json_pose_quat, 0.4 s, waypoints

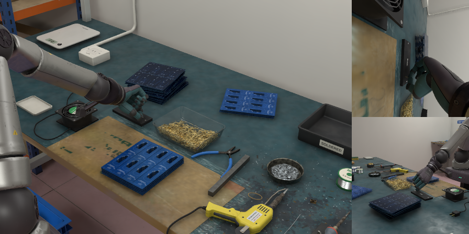R 629 200 18, 45 -46 -77, 71 70 0, 0, tips 17 40 106, 20 50 107, 7 44 68, -10 41 60, -21 40 55. Base. Camera -263 -746 821, 63 57 -53, 67 -74 -1
{"arm": {"position": [0.629, 0.200, 0.018], "rotation": [0.315, 0.362, 0.867, -0.133], "gripper": 0.000, "thumb": [0.017, 0.040, 0.106], "index": [0.020, 0.050, 0.107], "middle": [0.007, 0.044, 0.068], "ring": [-0.010, 0.041, 0.060], "little": [-0.021, 0.040, 0.055]}, "base": [0.000, 0.000, 0.000]}

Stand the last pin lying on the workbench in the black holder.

{"arm": {"position": [0.628, 0.200, 0.021], "rotation": [0.353, 0.350, 0.854, -0.154], "thumb": [0.018, 0.043, 0.105], "index": [0.020, 0.047, 0.106]}}
